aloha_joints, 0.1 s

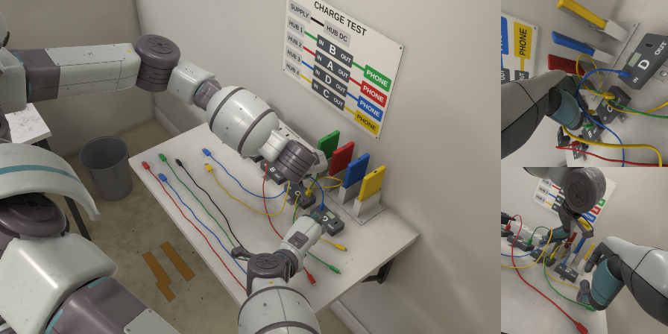R joints 61 71 -90 123 -31 -43 108, 594 -251 901, 51 17 -84, 83 15 53, 10, tips 24 37 133, 26 80 136, 9 54 93. L joints 85 10 -100 81 31 -93 62, 736 -42 881, 1 58 -82, -99 9 6, 0, tips 25 -43 153, 24 -70 155, 9 -54 83. Torso joints 542. Base. Camera 73 -696 1882, 41 55 -73, 80 -60 0
[1.484, 0.175, -1.741, 1.422, 0.533, -1.624, 1.079, 0.00, 0.025, -0.043, 0.153, 0.024, -0.070, 0.155, 0.009, -0.054, 0.083, 1.062, 1.237, -1.575, 2.148, -0.537, -0.747, 1.883, 0.08, 0.024, 0.037, 0.133, 0.026, 0.080, 0.136, 0.009, 0.054, 0.093, 0.542, 0.000, 0.000, 0.000]

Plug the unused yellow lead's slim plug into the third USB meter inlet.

[1.468, 0.170, -1.752, 1.409, 0.517, -1.611, 1.094, 0.00, 0.028, -0.060, 0.148, 0.027, -0.053, 0.149, 0.009, -0.054, 0.083, 1.050, 1.213, -1.572, 2.108, -0.630, -0.737, 1.887, 0.09, 0.024, 0.036, 0.134, 0.026, 0.080, 0.136, 0.009, 0.054, 0.093, 0.543, 0.000, 0.000, 0.000]
